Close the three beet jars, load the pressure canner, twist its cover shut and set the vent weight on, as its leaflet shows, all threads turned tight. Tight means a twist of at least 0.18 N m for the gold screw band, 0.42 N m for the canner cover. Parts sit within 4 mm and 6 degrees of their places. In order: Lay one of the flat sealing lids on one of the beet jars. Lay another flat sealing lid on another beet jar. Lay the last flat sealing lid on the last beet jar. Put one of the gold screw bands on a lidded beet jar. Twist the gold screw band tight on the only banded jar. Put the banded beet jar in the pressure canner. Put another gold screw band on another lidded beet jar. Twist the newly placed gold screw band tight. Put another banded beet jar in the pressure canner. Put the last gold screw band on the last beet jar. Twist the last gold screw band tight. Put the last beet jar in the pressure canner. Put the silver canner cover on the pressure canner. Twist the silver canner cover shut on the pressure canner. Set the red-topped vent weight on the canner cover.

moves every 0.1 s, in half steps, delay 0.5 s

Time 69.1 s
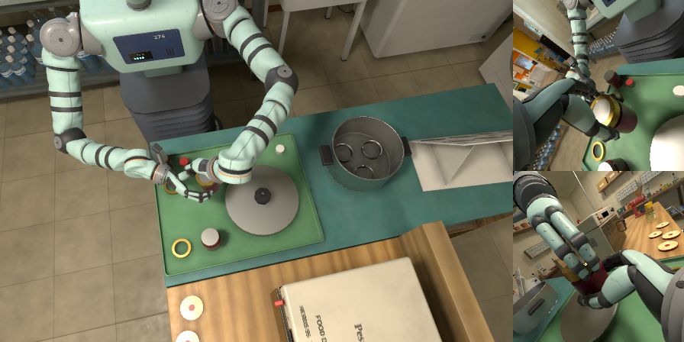C567 R471733341594521528528500404051t512507604i517571605m503572605e359746382 L472722342501600500594499465066t512500604i518422606m503421606e522688396

Rt505535492 L499498503499400498500
L497496502497398499500
L497496502497398499500
L497496502499398498500
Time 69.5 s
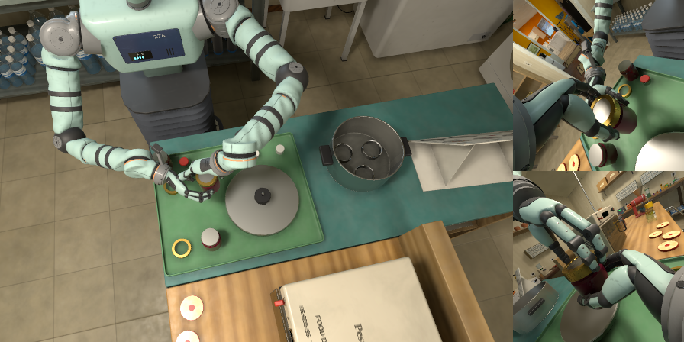C567 R471733341594521528528500404051t512507604i517571605m503572605e359746382 L472722341501600501600499507066t512500604i518422606m503421606e530690402

L497496502499398498500
L498494501498398497500
L498494501497396495500
L498496501497396495500
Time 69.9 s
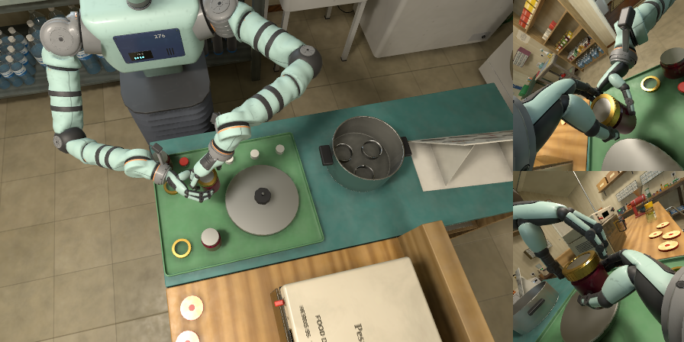C567 R471733342594521528528500404051t512507604i517571605m503572605e359746382 L472722341502600502569497572066t512500604i518422606m503421606e538682410

L498496501499400494500e405438462
L498494501499416494500
L499492503499434494500
L499494503500452496500
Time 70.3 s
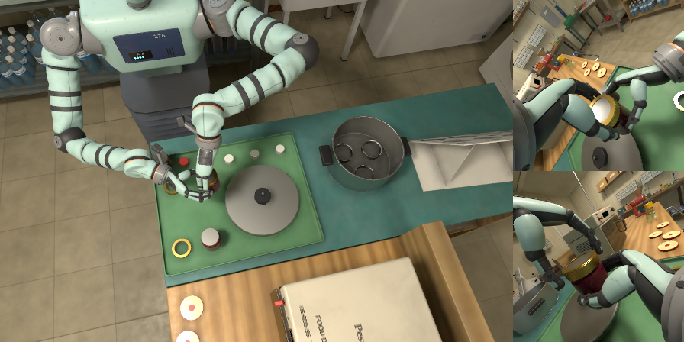C567 R471733342594521528528500404051t513507604i517571605m503572605e359746382 L472722341501600503499497600066t512500604i518422606m503421606e532671407

L501494502500470496500
L501494502501484497500
hold
hold
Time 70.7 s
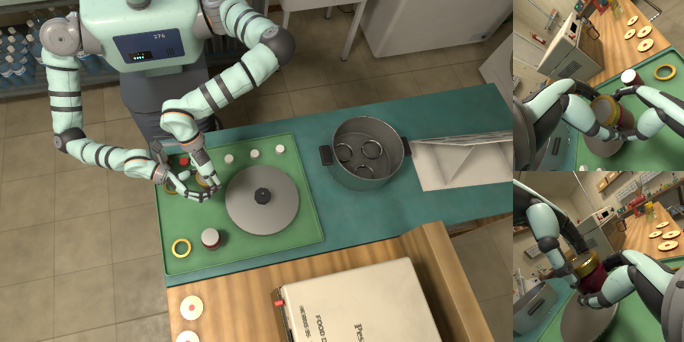C567 R471733341594521528528500404051t513507604i517571605m503572605e359746382 L471722341501600503432499574066t512500604i518422606m503421606e514659400

Lt500497500i500502500m500502500
Lt500495500i500504500m500505500
Li500504500
Lt500495500i500504500m500505500
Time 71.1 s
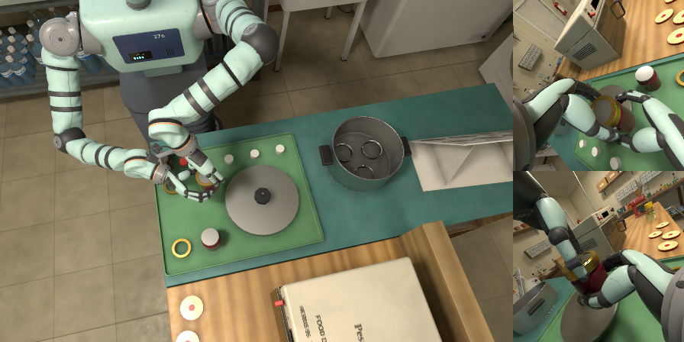C567 R471733341594521528528500404051t513507604i517571605m503572605e359746382 L471722341503600504416500554066t512500604i518422606m503421606e506655398

Lt500495500i500504500m500505500
Lt500495500i500504500m500505500
Lt500501500i499500500m500505500
Lt500495500i500503500m500501499
Lt501484499i500509500m500504499
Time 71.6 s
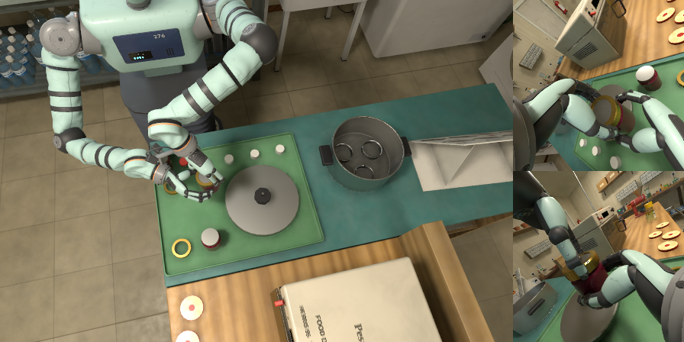C567 R471733341594521528528500404051t513507604i517571605m503572605e359746382 L471721341503600504416500554058t512496604i518425605m503425606e506655398

Lt502474497i500515499m500507499
L500498504500502500500t502474496i499515498m501508498
L500498504500514500500t502474496i499517498m501510499
L499496503500528500500m501510498
